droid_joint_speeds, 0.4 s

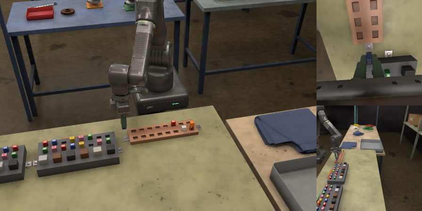R joints 24 30 101 0 49 -114, 407 -227 88, 0 0 -100, 100 -1 0, 12. Torso joints 510. Base. Camera 1478 -339 971, -78 18 -60, 23 97 0

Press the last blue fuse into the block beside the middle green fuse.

[0.37, 0.26, -0.39, 0.00, 0.12, -0.38, 1.00, 0.000, 0.000, 0.000, 0.000]
